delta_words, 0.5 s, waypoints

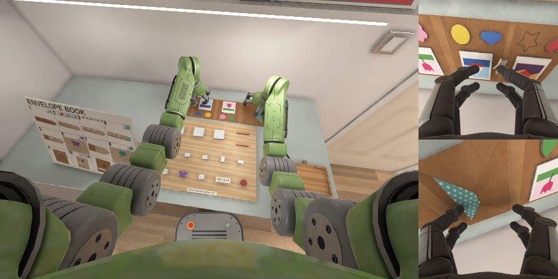R 244 657 578, -2 89 45, -89 -22 40, 86, tips 19 -51 147, 18 51 146, -18 51 146, -18 -51 147. L -52 643 612, 10 95 28, -99 7 13, 32, tips 18 24 147, 18 -24 146, -18 -24 146, -18 24 147. Base. Head 0 60. Camera 692, 0 87 50, 100 0 0

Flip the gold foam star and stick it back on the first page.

R down 4 tipaway 0 open 1t501499500i500500500r500500500 L left 12 away 1 ccw 1 open 1t500499499i500500500m500500500r500500500 B500500500 E500500
